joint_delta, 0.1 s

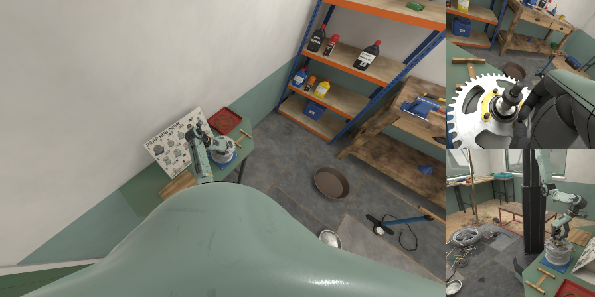R joints -13 18 78 -38 -98 104, 617 -8 143, 15 -1 -99, -5 -100 0, 0, tips 22 41 129, 24 68 131, 8 52 87, -13 48 77. Torso joints 827. Base. Head -3 58. Camera 97 -4 992, 53 -3 -85, -5 -100 0

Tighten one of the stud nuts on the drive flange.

R501577382528410685500t501510496i501492496m500500496r500500498 B500500500
